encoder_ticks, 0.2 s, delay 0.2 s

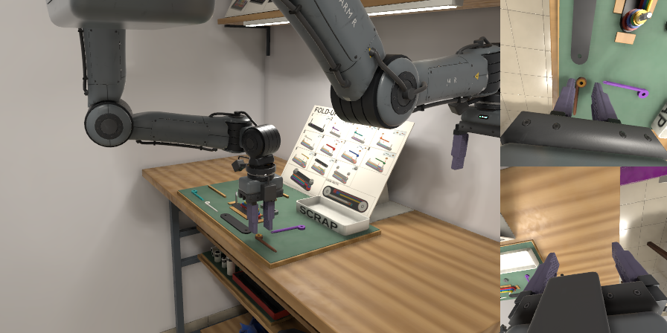R joints 39 -3 -5 61 2 -100 3, 636 -193 224, 0 0 -100, 0 -100 0, 94. L joints -8 6 -14 97 -58 -85 -21, 319 133 47, 0 0 -100, 100 -5 0, 30. Torso joints 650. Base. Camera -161 -628 452, 49 83 -28, 86 -51 0
2491,2012,1996,2744,2076,908,2083,94,1954,2120,1889,3155,1391,1078,1813,30,650,0,0,2048

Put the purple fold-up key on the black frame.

2491,2012,1996,2743,2076,909,2083,94,2071,2074,1932,3042,1252,1055,1400,30,651,0,0,2048
